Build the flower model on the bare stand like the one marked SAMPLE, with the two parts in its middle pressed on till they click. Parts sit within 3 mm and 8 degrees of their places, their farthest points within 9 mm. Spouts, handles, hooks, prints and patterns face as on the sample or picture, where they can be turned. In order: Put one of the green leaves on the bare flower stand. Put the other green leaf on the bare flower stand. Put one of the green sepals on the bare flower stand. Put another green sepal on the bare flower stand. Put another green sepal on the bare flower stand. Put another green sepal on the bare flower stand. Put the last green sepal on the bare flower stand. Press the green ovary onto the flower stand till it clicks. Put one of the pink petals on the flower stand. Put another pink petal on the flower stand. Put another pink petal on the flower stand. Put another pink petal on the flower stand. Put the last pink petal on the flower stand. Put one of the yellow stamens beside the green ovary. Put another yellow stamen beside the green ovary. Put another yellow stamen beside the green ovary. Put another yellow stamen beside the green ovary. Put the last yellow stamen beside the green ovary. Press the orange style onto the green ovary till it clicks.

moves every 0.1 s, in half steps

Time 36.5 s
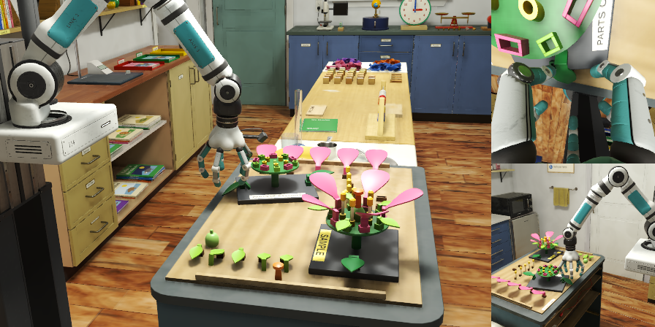C519 R482637625493599509416499445095t500444646i553483646m532545646r468545647l447483646e423495611

R506498503 B496497499
R504498502 B497497500
R502498500
hold
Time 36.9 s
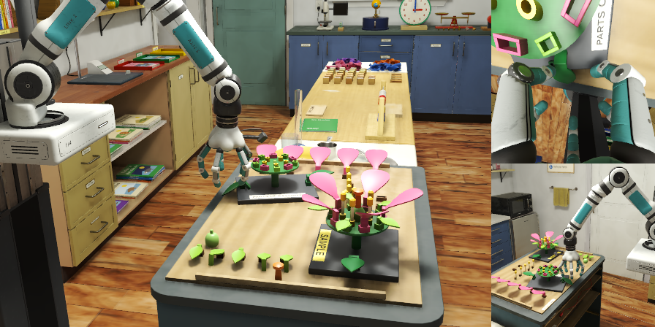C519 R482637625493599509416499445095t500444646i553483646m532545646r468545647l447483646e422495611

hold
hold
hold
R487498505496496484500t500501500i499500500m499499500r501499500l501500500
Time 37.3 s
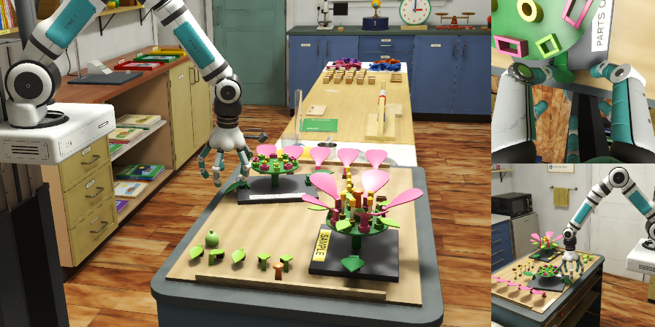C519 R482637625493599509416499445095t500444646i553483646m532545646r468545647l447483646e422495611

R477500512495494470500t500505500i495502500m497496500r503496500l505501500
R488498517494492464500t500508500i492503500m495493500r505493500l508503500
R510500515494492466500t500511500i490504500m494491500r506491500l510503500
R523506512495494474500t500511500i489504500m493491500r507490500l511504500
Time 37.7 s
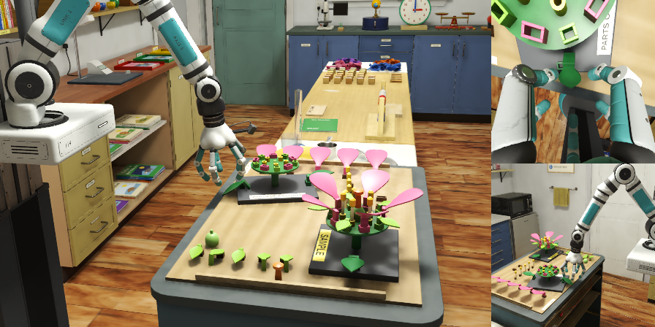C519 R482637628516599505421516441081t500452646i546485646m528539646r472539647l454485646e416491614

R525512509499496486500t500511500i489503500m494491500r507490500l511504500
R523516504499498494500t500510500i489503500m494491500r506491500l511503500
R520520502t500505499i493502499m496494499r505493498l507502498
R512524501t500500501i500500501m500500501r500499500l501500500
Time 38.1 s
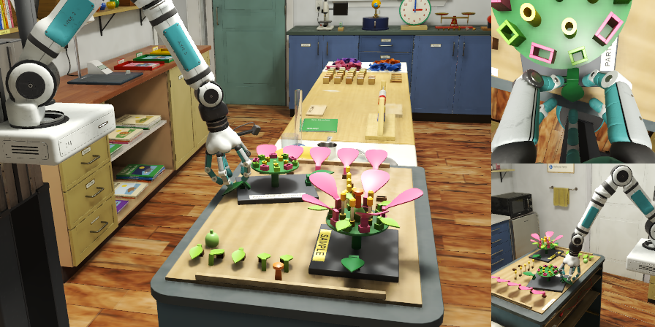C519 R487641630523597504423520439056t500464646i534489646m521529646r479529647l466489646e420494615

R506524499t500501500i499500500m500500501r501499500l501501500
R502514498t500503499i496501499m498497499r503497499l504501499
Rt500512496i484505494m490486494r510486494l516505495
Rt500501500i499501500m499499500r500500501l501500500
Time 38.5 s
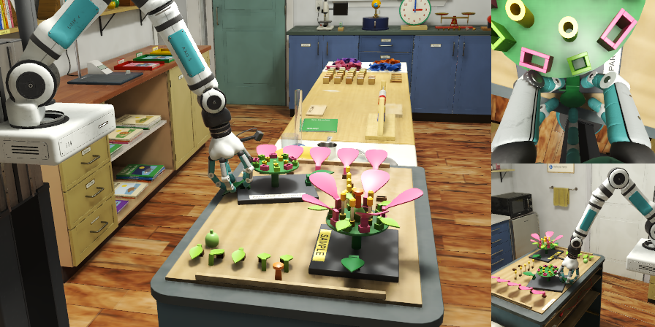C519 R489644630523597504423521439048t500467645i530490645m519526645r482525645l470490645e422496616

Rt500503500i495502499m497496499r503496499l504502499
Rt500495502i507497503m504506503r495507503l492498503
Ri505498502
Rt500497501i504498502l495498502
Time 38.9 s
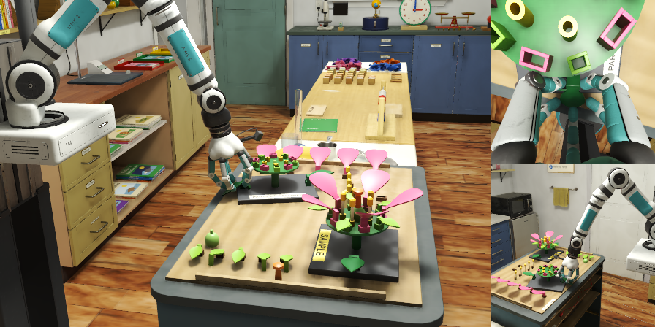C519 R488644630523597504423521439049t500466646i531490646m519526646r482525646l469490646e422496616

Rm501501501r499501501l499499501
R498500500t500504500i496501500m498497500r502497500l503501500
Rt500507500i495502500m497496500l505501500
R498500498t500505500i495502500m497496500r503496500l505502500
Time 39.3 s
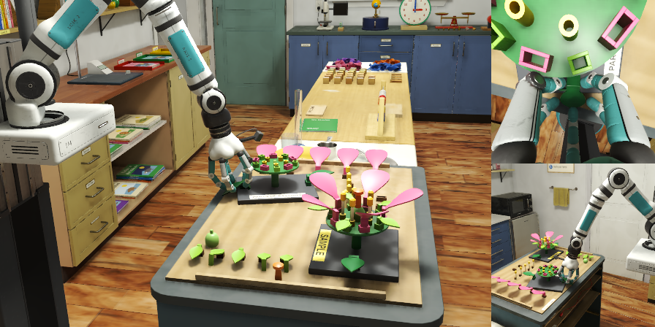C519 R488645630523597504423520439047t500468647i530490647m518525647r482525646l470490647e423496616

Rt500505500i495502500m497496500r503496500l505502500
Rt500499500i499500500m499498500l505502500
Rt500502499i496501499m498497499r501498499l503501499
R498496498t500503498i496501498m498497498r501499499l503501498
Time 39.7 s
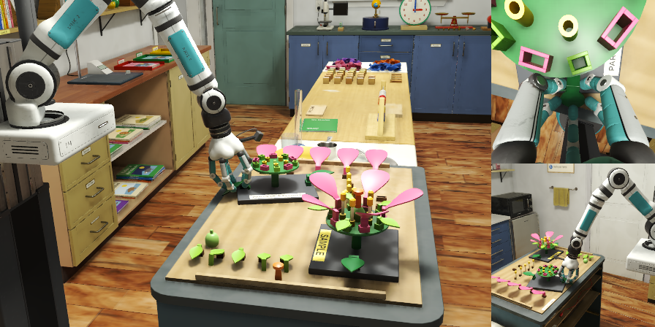C519 R488645630523597504423521439042t500470647i528491647m517524647r484522646l473491647e423496616

R498494498
R496488498t500503499
R494482499i497499499
R492478499
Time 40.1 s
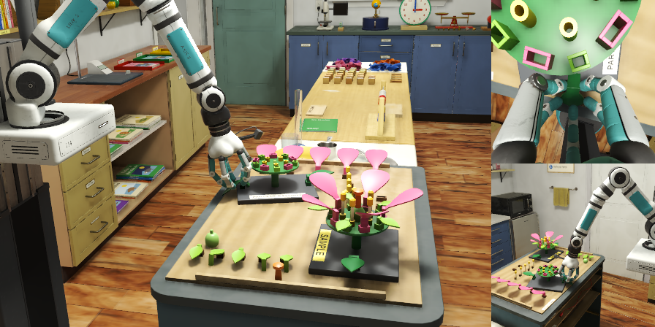C519 R488643630523597504423520439038t500472646i527493646m516522645r485521646l474492645e421495616

R494476499
R496482498
hold
R498496498
